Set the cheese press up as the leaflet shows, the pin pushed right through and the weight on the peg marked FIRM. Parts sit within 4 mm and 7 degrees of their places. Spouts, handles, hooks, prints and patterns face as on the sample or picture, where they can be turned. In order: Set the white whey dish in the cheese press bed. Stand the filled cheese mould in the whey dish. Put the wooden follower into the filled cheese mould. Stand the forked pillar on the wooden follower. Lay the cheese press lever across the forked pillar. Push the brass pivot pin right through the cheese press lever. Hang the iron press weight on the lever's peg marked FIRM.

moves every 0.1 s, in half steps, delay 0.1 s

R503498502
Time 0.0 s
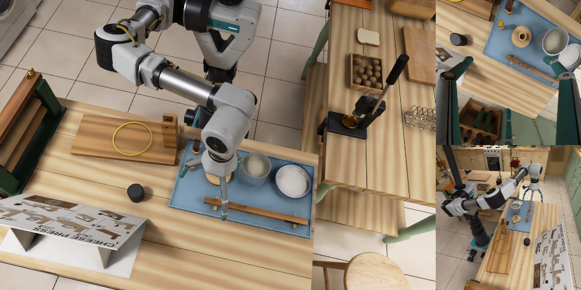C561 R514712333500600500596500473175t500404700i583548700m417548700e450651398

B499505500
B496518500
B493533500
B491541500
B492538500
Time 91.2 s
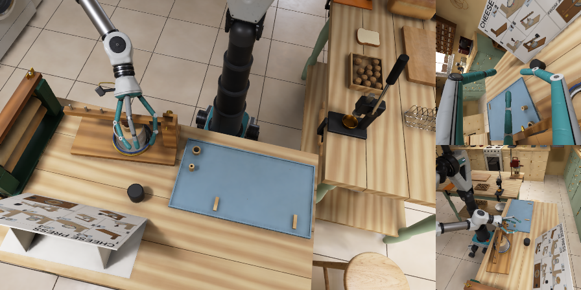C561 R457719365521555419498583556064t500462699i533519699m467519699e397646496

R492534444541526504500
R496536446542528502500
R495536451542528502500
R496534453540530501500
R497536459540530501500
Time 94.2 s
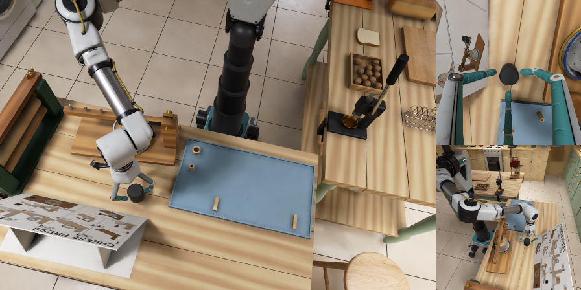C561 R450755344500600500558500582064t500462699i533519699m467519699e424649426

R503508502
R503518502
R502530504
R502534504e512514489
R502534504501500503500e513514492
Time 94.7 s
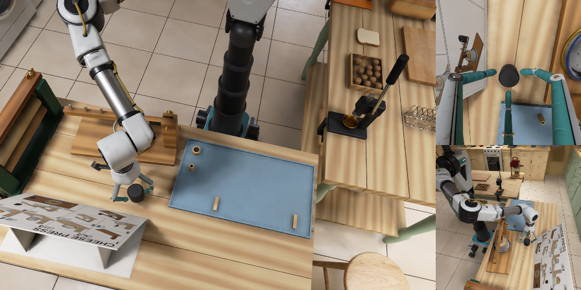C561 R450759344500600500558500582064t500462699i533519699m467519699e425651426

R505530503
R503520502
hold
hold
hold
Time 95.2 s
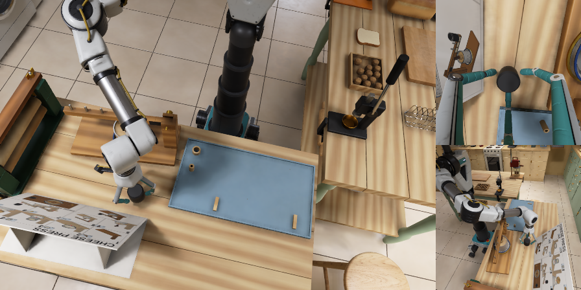C561 R450764344499600500558500582064t500462699i533519699m467519699e426653425

hold
Rt500504500i496498500m504498500
hold
Rt500504500i496498500m504498500
Rt500504500i496497500m504498500
Ri496497500m504498500
Rt500504500i496497500m504498500
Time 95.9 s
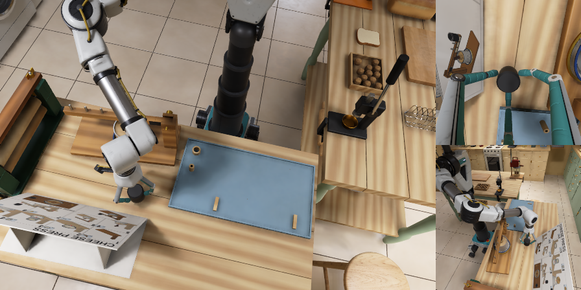C561 R450764344499600500558500582052t500468699i528516699m472516699e426653425

Rt500504501i500501500m499500500
Rt500504499i493496498m507496498
Rt500517495i477486492m524486492
Rt500528491i462478485m538478485
R501490503t500532489i459476482m542476482
R499476504
R491456513500498500500m542477482
R481434524t500530490
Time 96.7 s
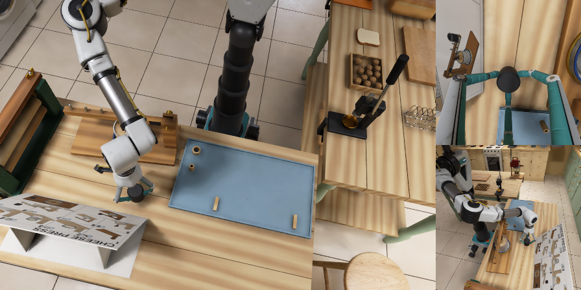C561 R450764345499600501558500582046t500472698i525515699m474515699e426653425

R466418539
R454402556500498500500
R442396567500496500500e432446575
R439394572e434440578
R436400575500496500500
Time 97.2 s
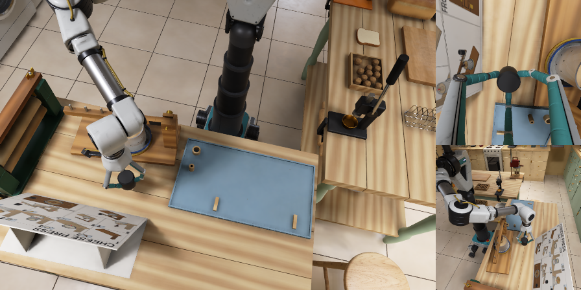C561 R441747354499600500556500583046t500472698i525515699m474515699e412642439

R437404578500496500500
R434406578500494500500
R433406580
R433408580503496499500
R432410582503496499500
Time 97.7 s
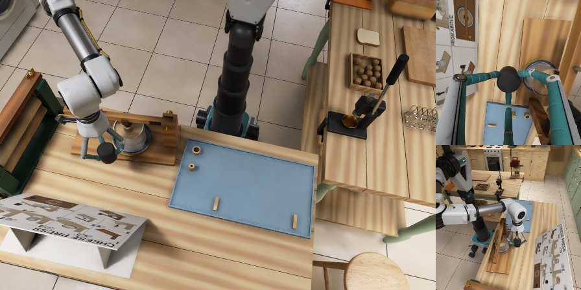C561 R428730368499600499554501584046t500472698i525515699m474515699e403634454

R429414582502494501500
R428418584e475472597
R427424586500494500500e480478600
R426430587e488482599
R428444584500496500500e490492593
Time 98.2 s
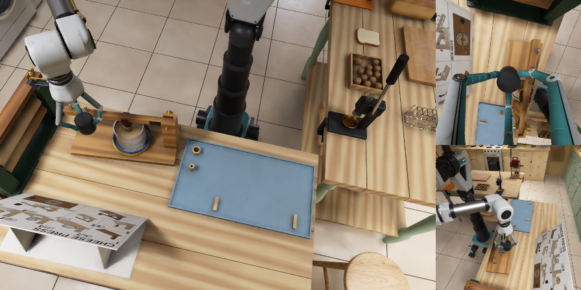C561 R411713387499600500550501586046t500472698i525515699m474515699e396628479

R432462577502496501500e495498581
R446480565502496501500e498502564
R462496549e500504546
R477502530e500502529
hold
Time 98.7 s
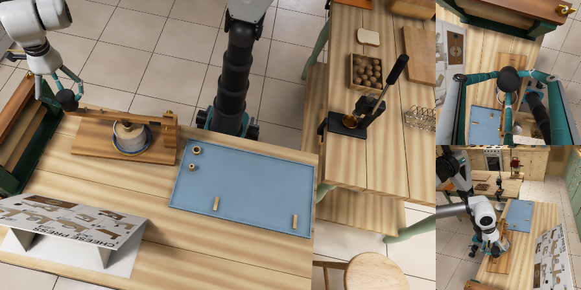C561 R398708400499600500548500588046t500472698i525515699m474515699e395628493

R500496507
hold
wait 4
R506492502
hold
hold
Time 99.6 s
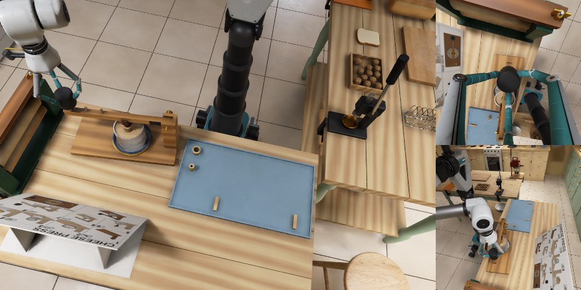C561 R397709402499600500548500588046t500472698i525515699m474515699e395628493

R503494502i459477482m542477482
R503498502501500498500
R505502503
R506504502
R506504502
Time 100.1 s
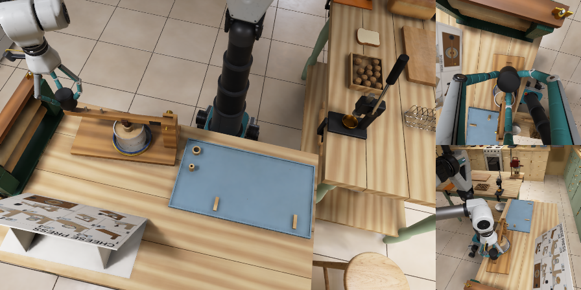C561 R397711402500600501548499588046t500472698i525515699m474516699e395628493

R503504502
R503504502
R503506502
R503506502
R505506503
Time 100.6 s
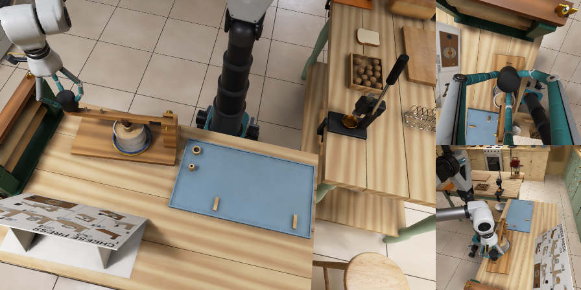C561 R397713402500600501548499588046t500472698i525515699m474516699e395628493

R505506503
R506504502
R506504502
R506502502
R506502502
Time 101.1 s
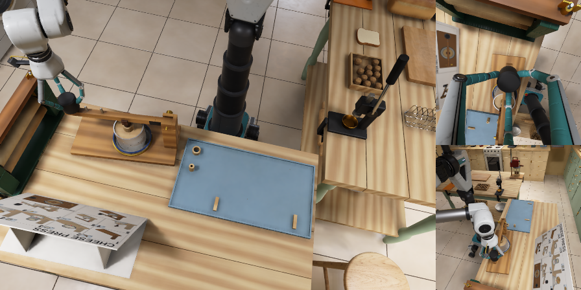C561 R397716402500600501548499588046t500472698i525515699m474516699e395629492

hold
R504498501
R504498501i458478482
R505500503
R505498503
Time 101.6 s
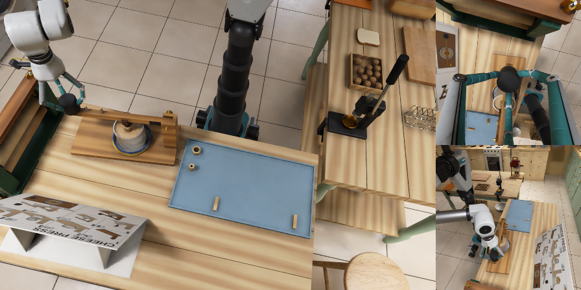C561 R397718402500600501548499588046t500472698i525515699m474516699e395629492

R505498503
R506500502
hold
R506500502
hold
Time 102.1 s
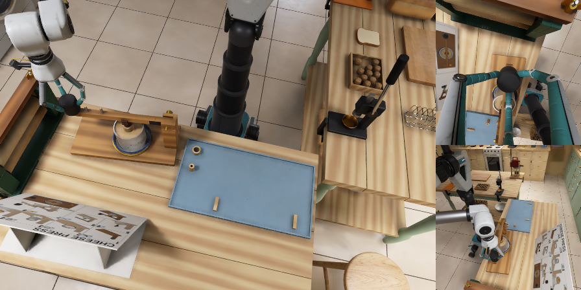C561 R397719402500600501548499587046t500472698i525515699m475516699e395630492

hold
R506502502t500518495i474487491m526486491
Rt500503499i495498499m505497499
R505498503t500499500i501500500m499500500
R505494503t500499500i500501500m498501500
R505482503t500499500i500501500m498501500
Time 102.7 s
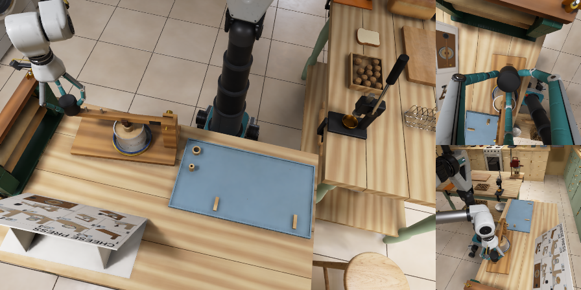C561 R397719402500600501548499588050t500469698i528515699m473516699e395630492

R506468502t500499500i501501500m498501500
R513448499t500493500i506504500m494503500
R523436494t500487501i511506500m491505501
R541436487t500490501i508505500
R554446479i503502500
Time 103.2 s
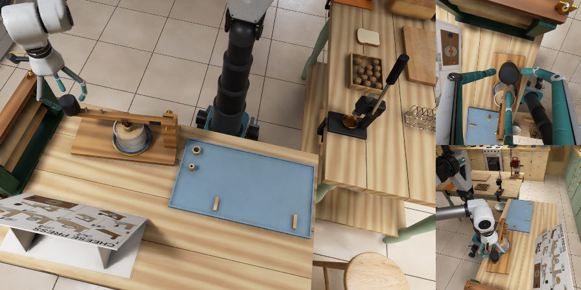C561 R400709401500600500548500588073t500457699i538522699m464522700e395628492

R556460478m498500500
R548472482
R528482490
hold
R507496500
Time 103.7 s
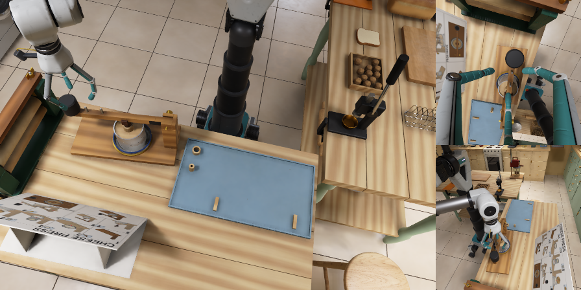C561 R408704397500600501548499588074t500456699i538522699m462522700e395627488

hold
hold
hold
hold
hold
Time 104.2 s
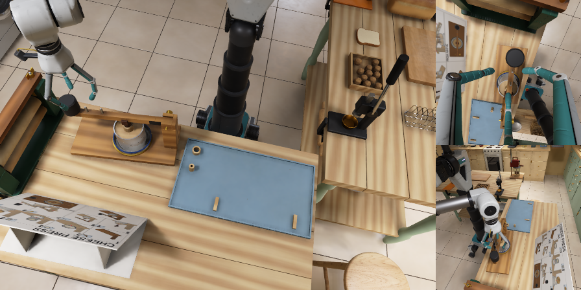C561 R408704397500600501548499588074t500456699i538522699m462522700e395627487

hold
hold
hold
hold
hold
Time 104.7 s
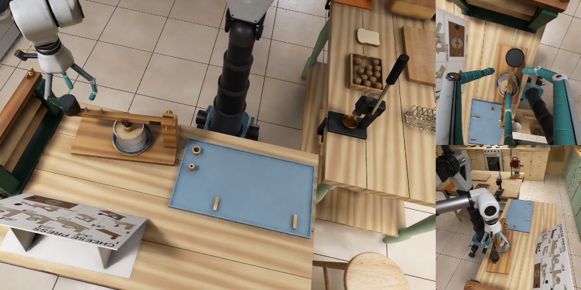C561 R408704397500600501548499588074t500456699i538522699m462522700e395627487

done
